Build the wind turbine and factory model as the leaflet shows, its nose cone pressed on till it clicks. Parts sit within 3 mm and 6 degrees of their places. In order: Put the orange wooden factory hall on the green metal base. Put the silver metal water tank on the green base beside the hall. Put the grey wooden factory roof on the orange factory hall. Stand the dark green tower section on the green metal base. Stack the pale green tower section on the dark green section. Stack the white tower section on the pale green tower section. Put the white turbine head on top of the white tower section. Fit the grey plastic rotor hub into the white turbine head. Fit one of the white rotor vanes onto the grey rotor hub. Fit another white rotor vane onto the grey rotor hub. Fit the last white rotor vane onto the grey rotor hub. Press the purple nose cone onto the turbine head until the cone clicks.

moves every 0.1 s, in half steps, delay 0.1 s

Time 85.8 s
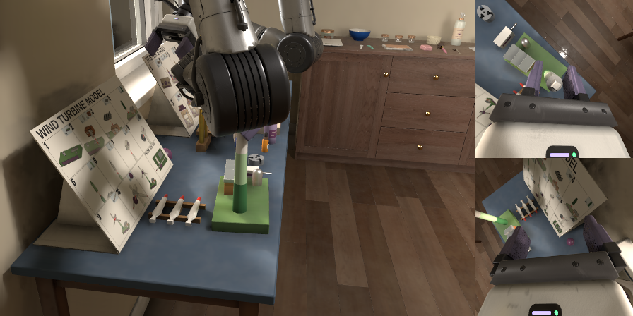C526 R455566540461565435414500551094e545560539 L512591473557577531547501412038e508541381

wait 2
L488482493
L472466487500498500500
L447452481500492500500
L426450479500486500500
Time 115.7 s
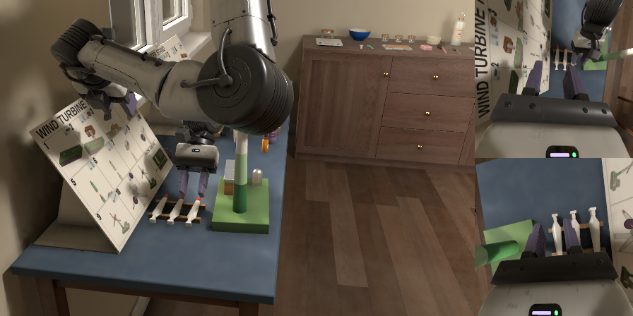C526 R481629468492571430401500511032e513563569 L447576461513577563598500480038e509544387

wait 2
R502516501
R502532501
R500548500
R500552500
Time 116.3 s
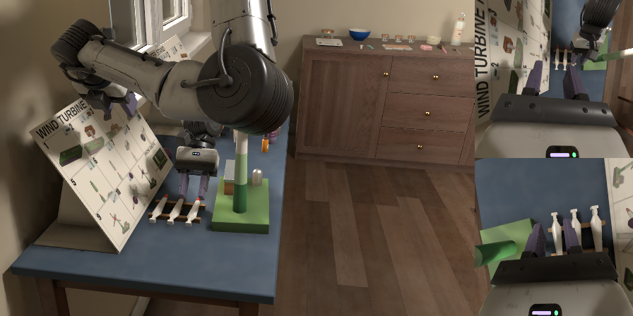C526 R481634468492571430401500511032e511563567 L447576461513577563598500480038e509544387

R499548502
R502536501
R499522502
hold
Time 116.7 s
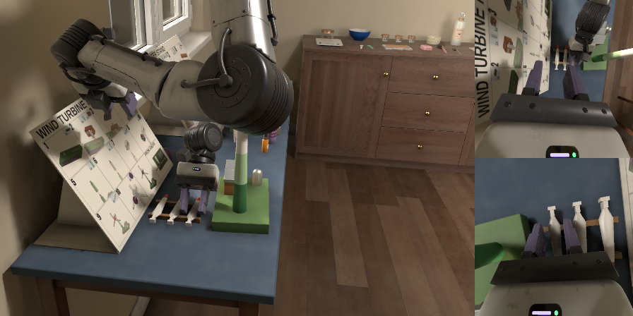C526 R481643468492571430401500511032e507563564 L447576461513577563598500480038e509544387

hold
hold
R500500500498500499477
hold
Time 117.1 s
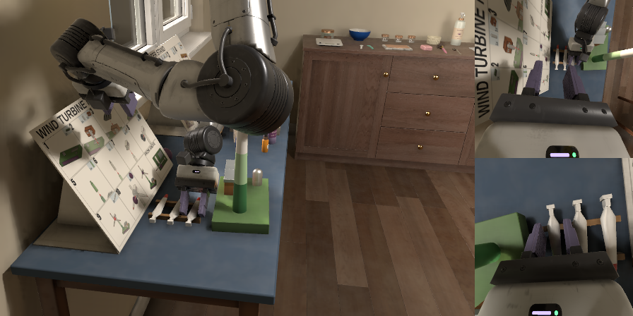C526 R481643468492571430401500511032e506563564 L447576461513577563598500480038e509544387

hold
hold
hold
hold
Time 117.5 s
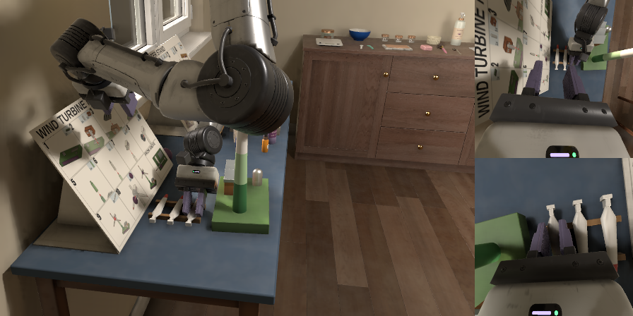C526 R481643468492570429401500511019e506563564 L447576461513577563598500480038e509544387

R500496500500500500491
R501478498500500500491e509500512
R503454500e523498522
R504428505500500503500e542496534
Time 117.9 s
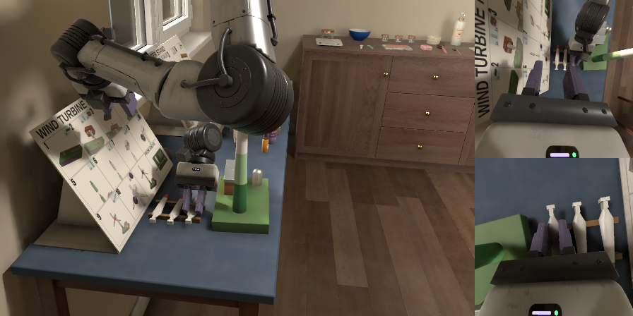C526 R481639468492570429401500511019e508563566 L447576461513577563598500480038e509544387

R506412512498502506500
R512414524494506518500e589488541
R520430540491510528500e612480541
R533450557489514534500
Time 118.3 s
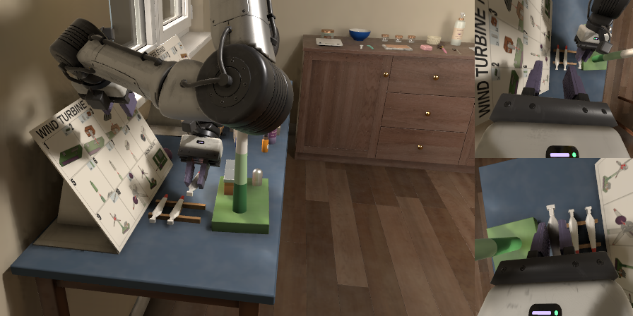C526 R483622473482567428402490515019e525561575 L447576461513577563598500480038e509543387

R537464565488514536500
R543472567488512536500
R547472565488512536500
R553472559488514536500
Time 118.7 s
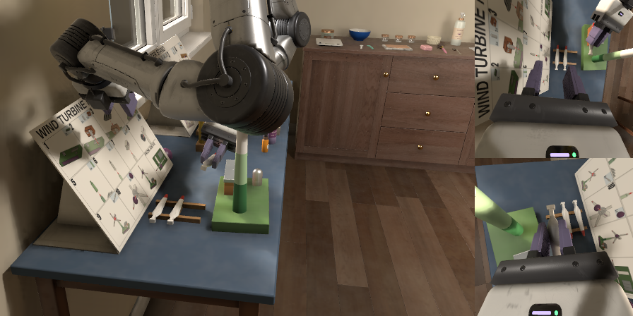C526 R491615486460553425409467525019e546552584 L447576461513577563598500480038e509543387

R557470555488514536500
R564468545489514534500
R569468539489514534500
R574466525488514536500
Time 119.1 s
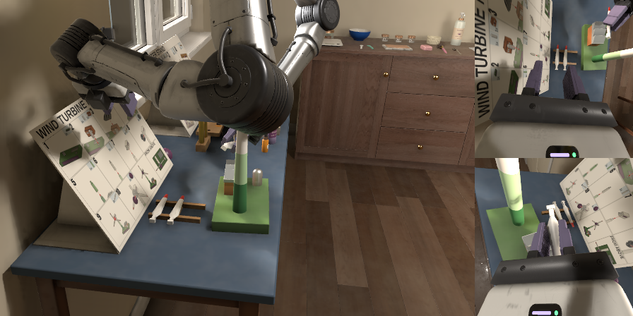C526 R504608496442535427422449537019e565540584 L447576461513577563598500480038e509543387

R575464513488514536500e566452465
R576464499489514534500e555460456
R577466487489512534500e541470451
R575468476488512536500e528482446
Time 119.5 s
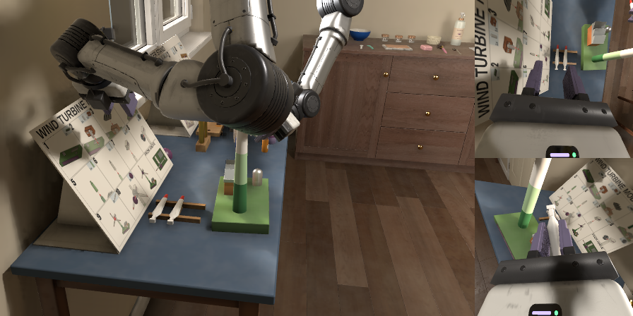C526 R520601497429513431441434548019e576532576 L447576461513577563598500480038e509543387

R571468468488512536500e519492442
R570468460488512533500
R565470456488512533500
R560472450489512534500
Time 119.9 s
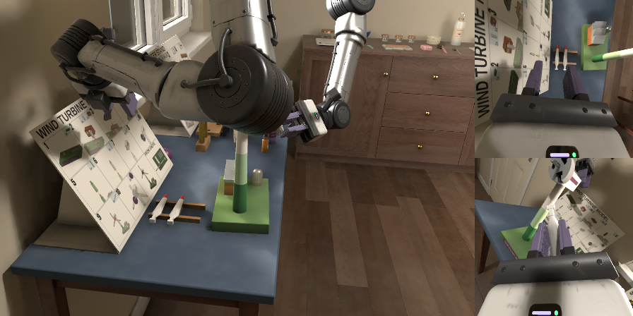C526 R535594489423489437463427558019e579531563 L447576461513577563598500480038e509544387

R549472447489512534500
R521474451490510530500
R487480460491508526500
R452486477491508526500
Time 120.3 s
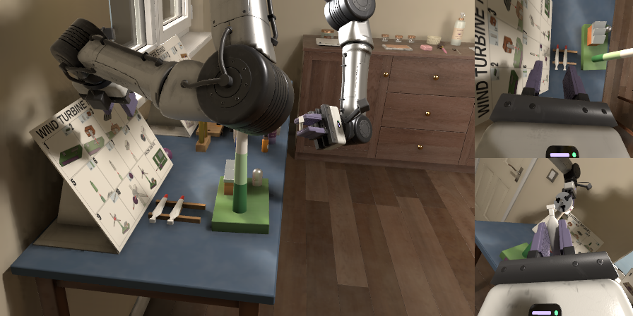C526 R540589480423468445484425565019e574536551 L447576461513577563598500480038e509544387

R434490491491510528500
R438494499492510527500
R452496501493506520500
R469498502496502509500
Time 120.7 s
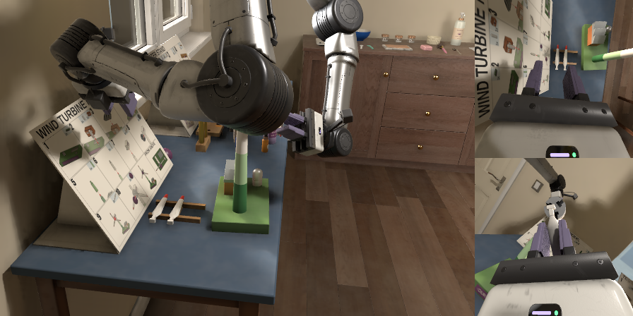C526 R528588479427452452502428570019e566542547 L447576461513577563598500480038e509544387

R479500502
R484502501
R486500502
R487500500
